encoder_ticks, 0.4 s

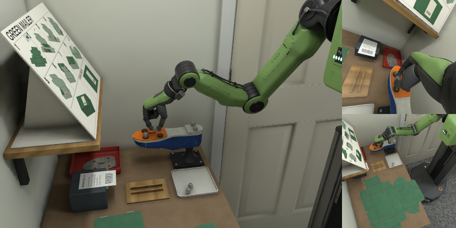R joints 17 20 105 -91 33, 547 -313 969, 0 0 -100, 84 -55 0, 5, tips 15 33 124, 16 60 125, 6 45 63, -10 42 56. Torso joints 794. Base. Camera 776 566 1494, -28 -84 -46, -95 31 0
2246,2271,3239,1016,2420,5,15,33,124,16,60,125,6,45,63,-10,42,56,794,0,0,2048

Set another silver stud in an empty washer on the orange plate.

2304,2325,3115,1050,2496,0,16,43,121,18,50,122,6,45,63,-10,42,56,794,0,0,2048
